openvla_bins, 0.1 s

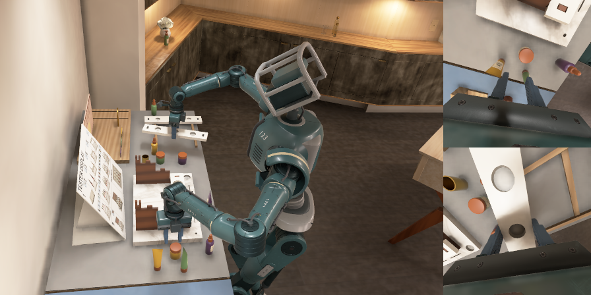R -223 -71 1960, -10 81 58, 10 -57 82, 58. L -167 314 1396, -10 82 57, 97 -6 25, 36. Base. Camera 1188, 10 -81 -58

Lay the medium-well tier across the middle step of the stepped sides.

128 135 112 127 139 135 111 128 128 128 128 128 128 83 128 128 128
